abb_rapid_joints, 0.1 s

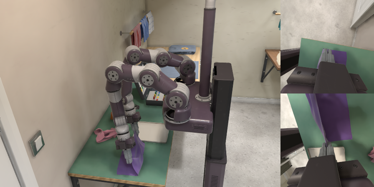R joints -25 64 1 110 -130 -23 66, 331 11 110, -27 20 -94, 96 3 -27, 6. L joints 0 52 22 111 116 -21 -25, 304 261 111, -25 33 -91, 97 3 -25, 2. Torso joints 908. Base. Camera -45 1204 1040, 24 -85 -47, -97 -24 -6
T_ROB_R: MoveAbsJ [-25.3,64.1,0.6,109.6,-130.5,-22.6,66.3], vmax, fine, tool0;
T_ROB_R: g_MoveTo 5.7;
T_ROB_L: MoveAbsJ [-0.3,52.1,22.1,111.3,115.5,-21.3,-25.0], vmax, fine, tool0;
T_ROB_L: g_MoveTo 2.0;
Set_torso [908.0];
Set_base [0.0,0.0,0.0];

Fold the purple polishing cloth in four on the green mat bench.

T_ROB_R: MoveAbsJ [-22.8,70.4,-2.7,102.0,-140.8,-29.1,75.2], vmax, fine, tool0;
T_ROB_R: g_MoveTo 0.0;
T_ROB_L: MoveAbsJ [-0.1,60.4,14.2,107.4,127.4,-25.4,-38.5], vmax, fine, tool0;
T_ROB_L: g_MoveTo 5.2;
Set_base [0.0,-0.1,0.0];
